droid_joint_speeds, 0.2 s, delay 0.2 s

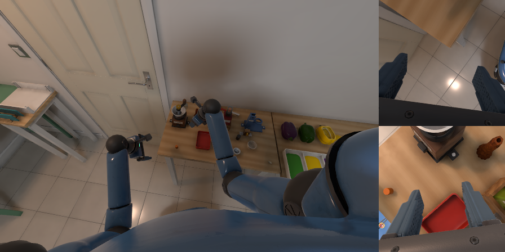R joints -2 13 99 11 -89 146, 588 -156 151, 37 20 -90, 60 -80 6, 56. L joints -4 -1 112 17 -92 97, 488 125 133, 30 -31 -90, -95 -4 -30, 94. Torso joints 800. Base. Camera 99 -15 864, 54 -12 -83, -21 -98 0

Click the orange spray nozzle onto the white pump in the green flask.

[-0.29, -0.37, -0.10, 0.35, 0.81, -0.11, 0.40, 0.00, 0.00, 0.01, 0.00, 0.00, 0.00, 0.00, 0.000, 0.000, 0.000, 0.00]
